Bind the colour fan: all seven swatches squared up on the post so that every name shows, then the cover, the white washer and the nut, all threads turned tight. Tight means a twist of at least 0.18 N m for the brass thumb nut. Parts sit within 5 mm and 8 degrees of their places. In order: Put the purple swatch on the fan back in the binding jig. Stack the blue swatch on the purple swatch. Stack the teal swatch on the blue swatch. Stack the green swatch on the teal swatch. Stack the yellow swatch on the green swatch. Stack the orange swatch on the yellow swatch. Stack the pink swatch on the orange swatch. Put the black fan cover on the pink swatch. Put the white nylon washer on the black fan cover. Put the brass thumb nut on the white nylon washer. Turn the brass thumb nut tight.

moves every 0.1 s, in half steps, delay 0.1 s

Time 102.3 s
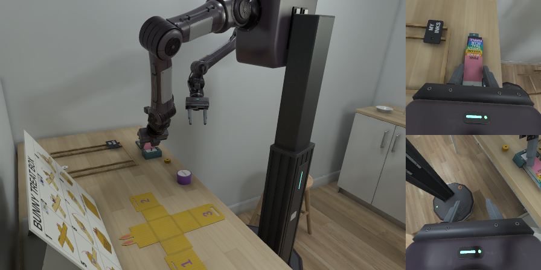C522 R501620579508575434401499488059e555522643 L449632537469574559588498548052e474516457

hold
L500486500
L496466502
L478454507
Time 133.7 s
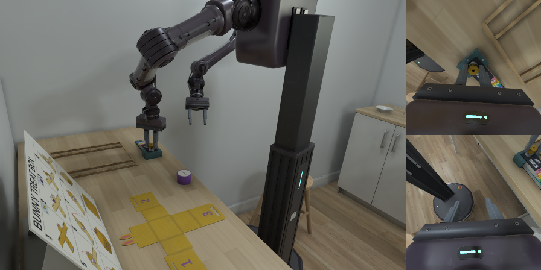C522 R501620579508575434401499488059e555522642 L454629528499600500404500527025e471523464

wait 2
L503498502500546500500
L503498502500590500500
L502498501500604500500
L503498499500606500500
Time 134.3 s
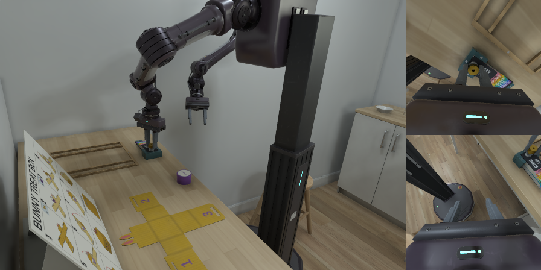C522 R501620579508575434401499488059e555522643 L454629528499600500418500557025e470523465

L503498499500606500500
L503498499500606500500
L503498499499608502500
L503498499499608502500
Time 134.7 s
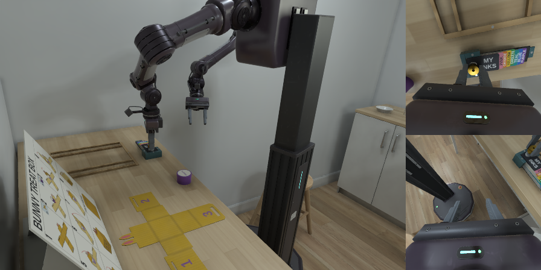C522 R501620579508575434401499488059e555522643 L454629528500600500485500599025e469521465

L504500501500606500500
L502500501500606500500
L503500499499606502500
L503500499499606502500
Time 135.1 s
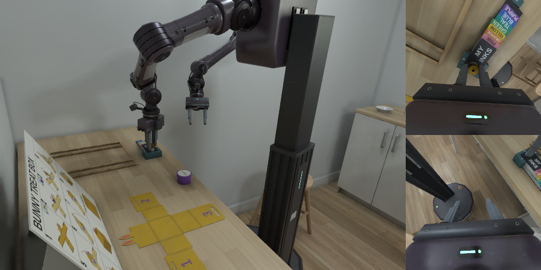C522 R501620579508575434401499488059e555522643 L454630528500600501562500579025e468520466

L503500499499608502500
L503500499499608502500
L503500499499606502500
L503500499498606499500
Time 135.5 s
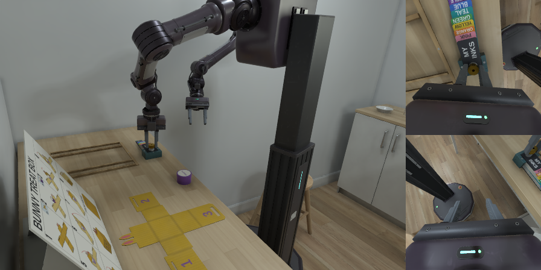C522 R501620579508575434401499488059e555522642 L454630528499600500600501509025e467519466

L503500499498606499500
L503500499499600502500
L504500501499562502500
L503500499500520500500
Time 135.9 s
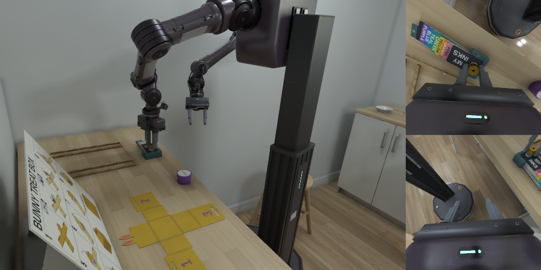C522 R501620579508575434401499488059e555522642 L454630528500600500576500435025e467518467

hold
hold
L504500501500500500510
L503500499500500500509
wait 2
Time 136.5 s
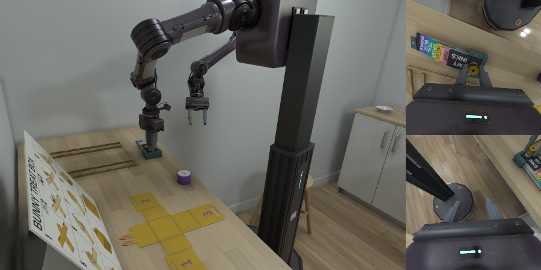C522 R501620579508575434401499488059e555522643 L454630528500600500570500429025e466518467

hold
hold
L503496499502492501500
L503496499502454501500
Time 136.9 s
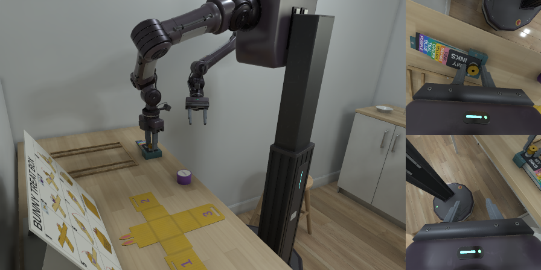C522 R501620579508575434401499488059e555522643 L454630528500600500570500429034e466518467

L503498499500414500500
L502500501500396500500
L502500501500392500500
L503498499500392500500
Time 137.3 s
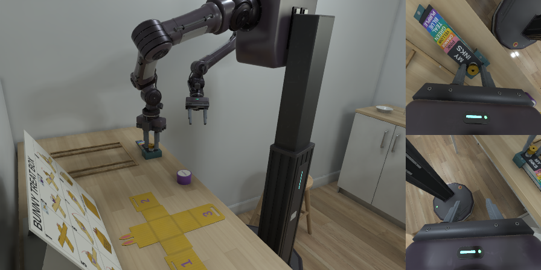C522 R501620579508575434401499488059e555522643 L454630528500600500597500475034e467518466

L503498499500394500500
L503498499500392500500
L503498499500392500500
L503498499502394501500
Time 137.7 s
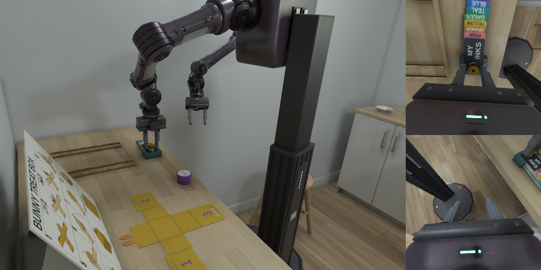C522 R501620579508575434401499488059e555522643 L454630528500600500584500554034e468520466

L503498499502392501500
L503498499500392500500
L502498501500392500500
L504498501500392500500
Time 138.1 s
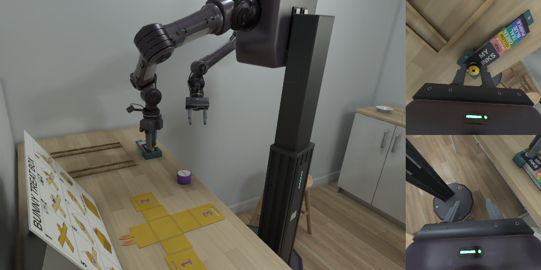C522 R501620579508575434401499488059e555522643 L454630528500600500517500598034e469521465

L504498501500392500500
L503498499500394500500
L501498498500392500500
L503498499500392500500
